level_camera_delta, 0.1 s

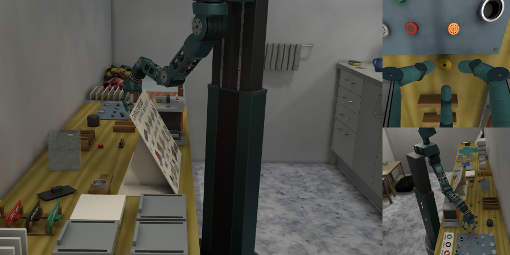R -274 559 2268, 0 100 0, 88 0 -48, 44, tips 0 -30 152, 26 15 152, -26 15 152. Base. Camera 620, 1 27 96, 100 -3 0

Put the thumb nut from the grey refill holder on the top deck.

R500510500500500500499t500501500i500500500m500500500 B500500500
